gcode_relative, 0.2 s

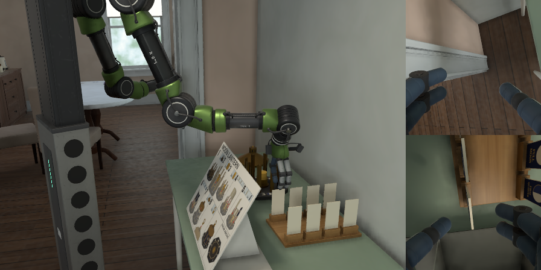R 460 -488 160, -4 -11 -99, -38 -92 11, 50, tips 0 -34 145, 12 33 147, -12 33 147. L 598 361 180, 48 13 -87, -60 -67 -43, 59, tips 0 38 145, 12 -38 146, -12 -38 146. Base. Camera -407 -1303 682, 54 79 -29, 82 -57 -2

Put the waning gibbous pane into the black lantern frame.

T1 G91 G1 X-0.3 Y0.3 Z-3.4 A0.0 B0.0 C0.0 S48.3
T1 M100 (thumb) 0.0 2.5 0.0
T1 M100 (index) 0.0 -3.1 0.0
T1 M100 (middle) 0.0 -2.6 0.0
T2 G91 G1 X0.0 Y0.0 Z0.0 A0.0 B0.0 C0.0 S59.5
